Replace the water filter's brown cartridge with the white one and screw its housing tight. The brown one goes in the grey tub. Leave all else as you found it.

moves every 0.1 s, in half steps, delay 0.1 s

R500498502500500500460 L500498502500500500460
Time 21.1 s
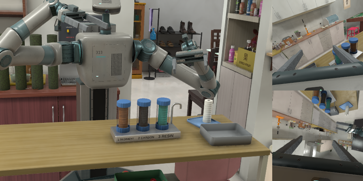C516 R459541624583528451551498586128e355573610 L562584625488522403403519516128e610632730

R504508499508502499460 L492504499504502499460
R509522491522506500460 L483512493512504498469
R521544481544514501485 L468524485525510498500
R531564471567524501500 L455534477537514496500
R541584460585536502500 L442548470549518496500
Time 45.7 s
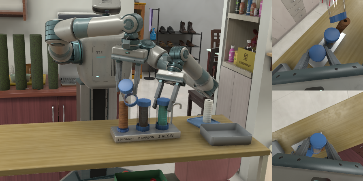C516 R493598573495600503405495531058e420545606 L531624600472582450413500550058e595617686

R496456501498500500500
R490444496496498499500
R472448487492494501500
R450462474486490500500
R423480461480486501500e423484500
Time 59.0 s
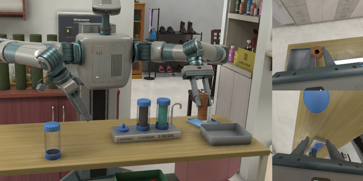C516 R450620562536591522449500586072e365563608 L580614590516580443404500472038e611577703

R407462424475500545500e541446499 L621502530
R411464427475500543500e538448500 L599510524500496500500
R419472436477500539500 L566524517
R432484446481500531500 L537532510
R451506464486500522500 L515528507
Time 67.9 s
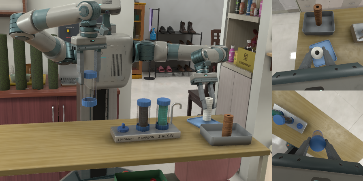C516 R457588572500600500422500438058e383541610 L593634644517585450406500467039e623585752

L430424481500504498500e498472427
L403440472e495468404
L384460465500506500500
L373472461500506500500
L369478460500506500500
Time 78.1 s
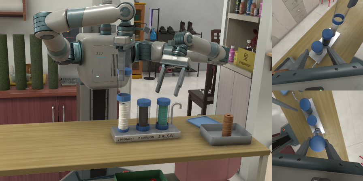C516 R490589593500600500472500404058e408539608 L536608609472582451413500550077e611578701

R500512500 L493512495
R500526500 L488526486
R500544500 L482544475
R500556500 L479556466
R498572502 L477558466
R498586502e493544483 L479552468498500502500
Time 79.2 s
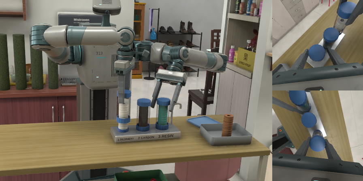C516 R490614593500600500472500404058e406551603 L530624600471582450413500550077e607587694

hold
hold
L498498502500500500478
R500498502
hold
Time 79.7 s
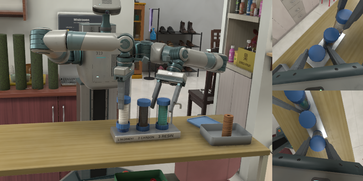C516 R490619593500600500472500404058e405554602 L531624600471582450413500550058e607587694

hold
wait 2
R496500501
R496502501
R496506501 L495498503
R497510504
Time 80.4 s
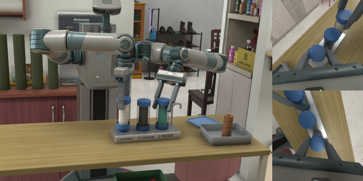C516 R490620593500600500472500404058e405554602 L531624600471582450413500550058e607587694

R497512504
R497512504
R498508502
R496504501500502500500
R498504502500522500500
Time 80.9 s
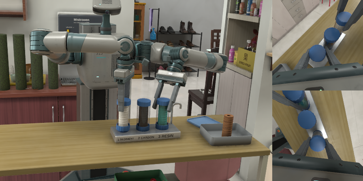C516 R490621593500600500472500404058e405555602 L531624600471582450413500550058e607587694

R498504502500548500500
R498504502500584500500e504492503
R496504501500612500500
R496504501500630500500e503478507
R496504501500638500500
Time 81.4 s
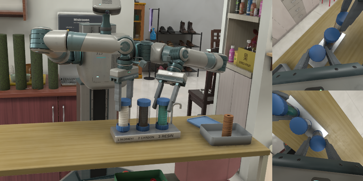C516 R490622593500600500430500428058e405553603 L531624600471582450413500550058e607587694

R496504501500640500500
R496504501500642500500e507474509
R496504501500642500500
R496504501500640500500
R496504501500640500500e508472511
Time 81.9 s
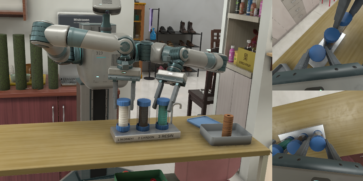C516 R490622593500600500402500521058e406547605 L531624600471582450413500550058e607587694

R494504501500640500500
R494504501500642500500
R494502501500642500500e510470514
R494502501500640500500
R494502501500640500500
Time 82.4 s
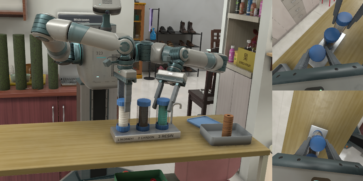C516 R490622593500600500466500594058e407541607 L531624600471582450413500550058e607587694

R494502501500640500500e515464519
R493502503500642500500
R493502503500640500500
R493502503500640500500
R493502503500640500500e524462524
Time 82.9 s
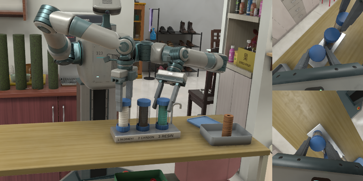C516 R490622593500600500569500572058e410531613 L531624600471582450413500550058e607587694

R493502503500642500500
R493502503500642500500
R493502503500640500500e533460532
R495502503500640500500
R495502503500640500500
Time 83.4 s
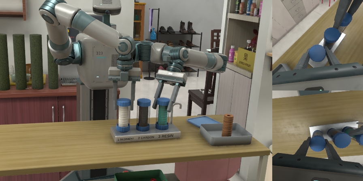C516 R490622592500600500598500480058e415522619 L531624600471582450413500550058e607587694

R495502503500642500500
R495502503500638500500
R495502503500618500500e529480521
R495502503500592500500e513498504
R495502503500558500500
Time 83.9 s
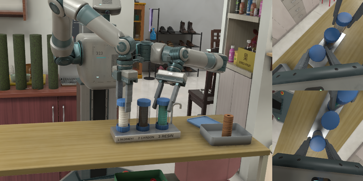C516 R490622593500600500544500410058e421515626 L531624600471582450413500550058e607587694

hold
hold
hold
hold
R495502503500492500515e489520480
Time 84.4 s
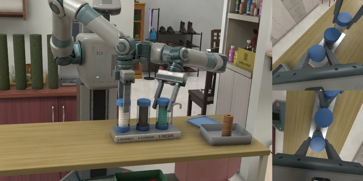C516 R490622593500600500533500406058e421515626 L531624600471582450413500550058e607587694

R497502504500480500500e477534466
R498500502500456500500e460556447
R498498502500432500500e451574437
R496496499500404500500
R496496499500386498500
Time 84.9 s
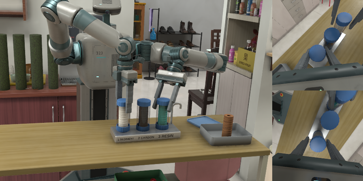C516 R490623593500600500557500418073e416522619 L531624600471582450413500550058e607587694

R498496500500374498500
R498496502500370500500
R498496502500368500500
R498498502500368500500
R498498502500368500500
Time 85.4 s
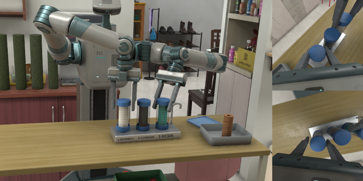C516 R490622593500600500600500496073e409533611 L531624600471582450413500550058e607587694

R498498502500368500500e493538481
R498498502500366500500
R497498504500366498500
R498500502500368500500
R498500502500368500500e496536485
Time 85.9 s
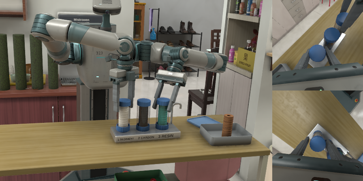C516 R490622593500600500560500580073e407541607 L531624600471582450413500550058e607587694

R498498502500368500500
R498498502500368500500
R498498502500368500500e500532488
R498500502500366500500
R498498502500366500500
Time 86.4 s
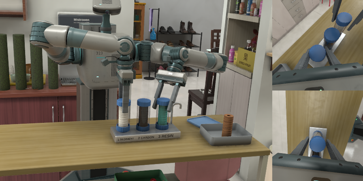C516 R490622593500600500460500592073e405549604 L531624600471582450413500550058e607587694

R497498504500368500500
R498498502500368500500e501526492
R498498502500368500500
R498498502500368500500
R498498502500368500500
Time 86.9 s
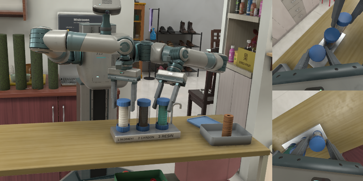C516 R490622593500600500402500519073e405554602 L531624600471582450413500550058e607587694

R498498502500366500500e505526493
R498500502500366500500
R498498502500366500500
R497500504500370500500
R498498502500384500500e507518495
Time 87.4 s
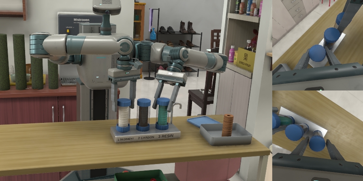C516 R490622593500600500422500437073e405558601 L531624600471582450413500550058e607587694

R498498502500402500500
R498498502500430500500
R497498504500454500500
R498498502
hold
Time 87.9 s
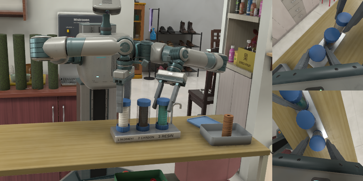C516 R490622593500600501470501404073e405561601 L531624600471582450413500550058e607587694

R500498502498498500500
hold
hold
hold
R498498502500510500483
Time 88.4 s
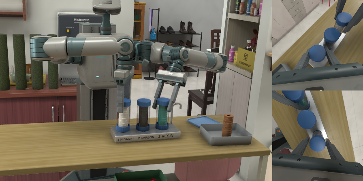C516 R490622593500600500472500404073e405561601 L531624600471582450413500550058e607587694

R498498502500522500500
R498498502500546500500
R498498502500570500500
R498498502500598500500e501486504
R496498501500618500500
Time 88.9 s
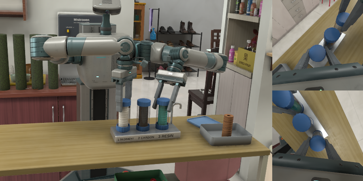C516 R490622593500600500440500420058e405560601 L531624600471582450413500550058e607587694

R496498501500630500500
R496498501500634500500e503482505
R496498499500636500500
R496498499500636500500e503476507
R496498499500636500500
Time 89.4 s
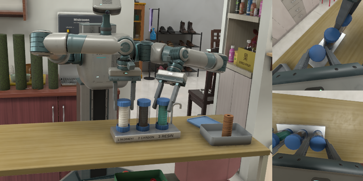C516 R490622593500600500400500493058e405556602 L531624600471582450413500550058e607587694

R496498499500636500500
R496498499500636500500
R494498501500636500500e505474509
R494498501500636500500
R494498501500636500500
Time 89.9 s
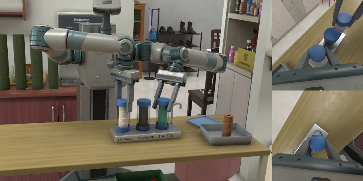C516 R490622593500600500447500585058e406550604 L531624600471582450413500550058e607587694

R494498501500636500500
R494498501500636500500e506472511
R494498501500636500500
R494498501500636500500
R494498501500636500500
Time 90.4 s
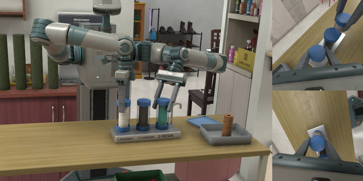C516 R490622593500600500533500594058e406545606 L531624600471582450413500550058e607587694

R493498503500636500500e512468514
R493498503500634500500
R493498503500634500500
R493498503500636500500
R495498503500636500500e519464519
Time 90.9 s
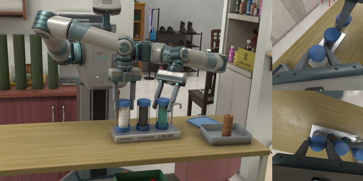C516 R490623592500600500599500516058e408536610 L531624600471582450413500550058e607587694

R495498503500636500500
R495498503500636500500
R495498503500636500500
R495496503500632500500
R495496503500614500500e526466525
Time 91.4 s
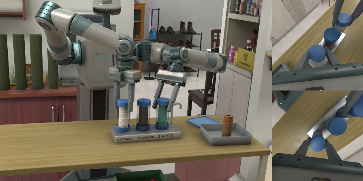C516 R490623593500600500568500426058e412528615 L531624600471582450413500550058e607587694

R495496503500590500500
R495496503500554500500
R496496501500526500500
hold
hold
